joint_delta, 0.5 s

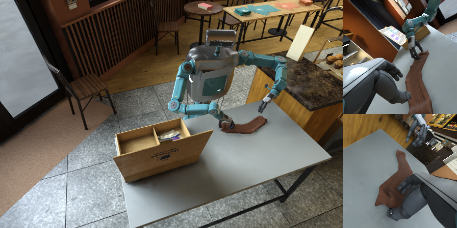R joints 58 34 -54 108 64 -67 -10, 497 -67 16, 2 4 -100, 39 92 4, 58, tips 16 9 125, 21 82 125, 4 82 125. L joints 80 71 -73 113 109 -39 -35, 507 209 113, 14 -27 -95, -45 84 -31, 45, tips 15 -17 124, 21 -77 125, 4 -77 125. Torso joints 200. Base. Camera 1339 -750 1162, -68 21 -70, 31 95 -2

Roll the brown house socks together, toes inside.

R503489498489500500500485t500506500i500491500m500491500 L500500500500500500500501t500500500i500500500m500500500 B500500500
